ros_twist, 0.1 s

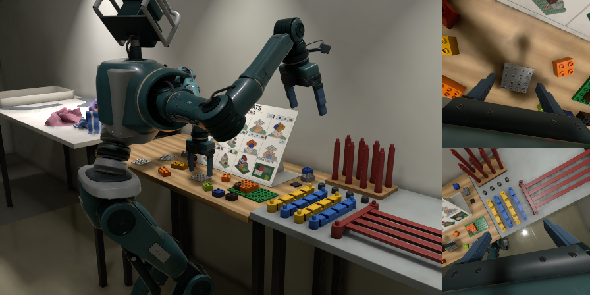R 348 -470 365, 34 0 -94, 0 -100 0, 110. L 279 63 34, -1 -1 -100, 36 -93 1, 85. Base. Camera -401 -1376 584, 45 85 -28, 88 -47 -1

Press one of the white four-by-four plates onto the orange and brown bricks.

right_twist: {linear: {x: 0.000, y: 0.000, z: 0.000}, angular: {x: 0.00, y: 0.00, z: 0.00}}
right_gripper: {position: 0.110}
left_twist: {linear: {x: 0.004, y: -0.002, z: -0.053}, angular: {x: 0.00, y: 0.00, z: 0.00}}
left_gripper: {position: 0.085}
cmd_vel: {linear: {x: 0.000, y: 0.000}, angular: {z: 0.00}}
